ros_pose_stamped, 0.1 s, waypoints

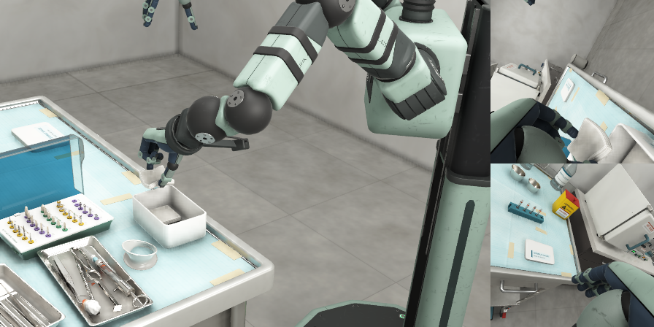R 559 59 1121, 0 0 -100, 100 0 0, 81, tips 13 -10 103, 18 89 104, 3 90 105, -11 90 102. L 508 403 949, 29 -7 -95, -63 73 -25, 19, tips 13 -17 105, 12 -62 105, 5 -37 61, -8 -34 54. Camera 266 1405 1474, 8 -89 -44, -99 -11 5
right_pose: {position: {x: 0.5586, y: 0.0593, z: 1.1208}, orientation: {x: 0.707, y: 0.707, z: -0.001, w: 0.000}}
right_gripper: {position: 0.0806}
right_thumb: {thumb_x: 0.0125, thumb_y: -0.0103, thumb_z: 0.1033}
right_index: {index_x: 0.0178, index_y: 0.0890, index_z: 0.1043}
right_middle: {middle_x: 0.0033, middle_y: 0.0896, middle_z: 0.1053}
right_ring: {ring_x: -0.0106, ring_y: 0.0899, ring_z: 0.1022}
left_pose: {position: {x: 0.5079, y: 0.4029, z: 0.9486}, orientation: {x: -0.354, y: 0.923, z: -0.085, w: 0.125}}
left_gripper: {position: 0.0193}
left_thumb: {thumb_x: 0.0129, thumb_y: -0.0173, thumb_z: 0.1049}
left_index: {index_x: 0.0124, index_y: -0.0617, index_z: 0.1050}
left_middle: {middle_x: 0.0053, middle_y: -0.0366, middle_z: 0.0613}
left_ring: {ring_x: -0.0082, ring_y: -0.0338, ring_z: 0.0541}

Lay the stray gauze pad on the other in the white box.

right_pose: {position: {x: 0.5591, y: 0.0593, z: 1.1201}, orientation: {x: 0.707, y: 0.708, z: -0.001, w: 0.000}}
left_pose: {position: {x: 0.4958, y: 0.4171, z: 0.9375}, orientation: {x: -0.363, y: 0.918, z: -0.094, w: 0.129}}
left_gripper: {position: 0.0179}
left_thumb: {thumb_x: 0.0128, thumb_y: -0.0184, thumb_z: 0.1048}
left_index: {index_x: 0.0124, index_y: -0.0604, index_z: 0.1049}
left_middle: {middle_x: 0.0053, middle_y: -0.0367, middle_z: 0.0608}
left_ring: {ring_x: -0.0082, ring_y: -0.0338, ring_z: 0.0542}
